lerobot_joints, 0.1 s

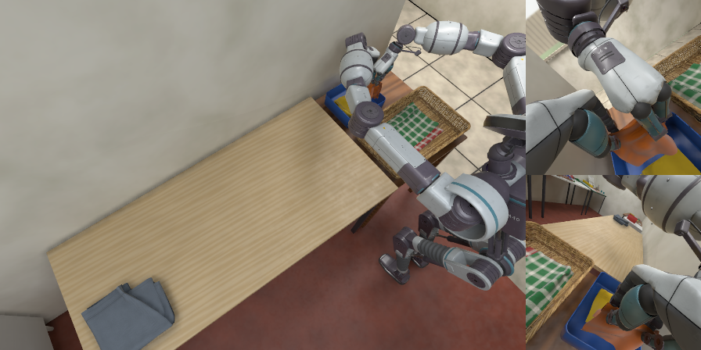R joints 126 44 -100 82 127 -64 -61, 799 -161 147, 0 0 -100, 0 100 0, 0, tips 21 47 154, 28 67 155, 9 66 156. L joints 123 6 -96 48 125 -64 -56, 891 -163 152, 1 0 -100, 1 100 0, 0, tips 21 -46 154, 28 -66 155, 3 -61 154. Torso joints 379. Base. Camera 144 966 1500, 37 -22 -90, -57 -82 -4
{"right_j1.pos": 126.4, "right_j2.pos": 43.9, "right_j3.pos": -99.6, "right_j4.pos": 82.3, "right_j5.pos": 126.6, "right_j6.pos": -63.6, "right_j7.pos": -61.1, "right_grip.pos": 0, "right_thumb_x.pos": 21.2, "right_thumb_y.pos": 47.2, "right_thumb_z.pos": 154.3, "right_index_x.pos": 28.1, "right_index_y.pos": 67.1, "right_index_z.pos": 155.0, "right_middle_x.pos": 9.0, "right_middle_y.pos": 66.1, "right_middle_z.pos": 155.9, "left_j1.pos": 123.2, "left_j2.pos": 5.5, "left_j3.pos": -95.8, "left_j4.pos": 48.1, "left_j5.pos": 124.8, "left_j6.pos": -63.7, "left_j7.pos": -56.0, "left_grip.pos": 0, "left_thumb_x.pos": 21.5, "left_thumb_y.pos": -46.4, "left_thumb_z.pos": 153.7, "left_index_x.pos": 28.4, "left_index_y.pos": -66.2, "left_index_z.pos": 154.8, "left_middle_x.pos": 3.2, "left_middle_y.pos": -60.8, "left_middle_z.pos": 154.4, "t1.pos": 379.3, "forward.pos": 0.0, "left.pos": 0.0, "turn_left.pos": 0.0}

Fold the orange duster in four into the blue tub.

{"right_j1.pos": 125.0, "right_j2.pos": 44.3, "right_j3.pos": -100.0, "right_j4.pos": 81.9, "right_j5.pos": 126.5, "right_j6.pos": -62.9, "right_j7.pos": -62.5, "right_grip.pos": 0, "right_thumb_x.pos": 26.5, "right_thumb_y.pos": 87.9, "right_thumb_z.pos": 135.5, "right_index_x.pos": 29.0, "right_index_y.pos": 42.0, "right_index_z.pos": 143.4, "right_middle_x.pos": 7.3, "right_middle_y.pos": 50.5, "right_middle_z.pos": 147.5, "left_j1.pos": 121.8, "left_j2.pos": 4.6, "left_j3.pos": -96.0, "left_j4.pos": 47.2, "left_j5.pos": 124.3, "left_j6.pos": -62.8, "left_j7.pos": -56.5, "left_grip.pos": 0, "left_thumb_x.pos": 26.3, "left_thumb_y.pos": -84.1, "left_thumb_z.pos": 136.5, "left_index_x.pos": 28.7, "left_index_y.pos": -42.0, "left_index_z.pos": 143.5, "left_middle_x.pos": 7.4, "left_middle_y.pos": -48.3, "left_middle_z.pos": 148.3, "t1.pos": 383.5, "forward.pos": 0.1, "left.pos": -0.1, "turn_left.pos": 0.0}
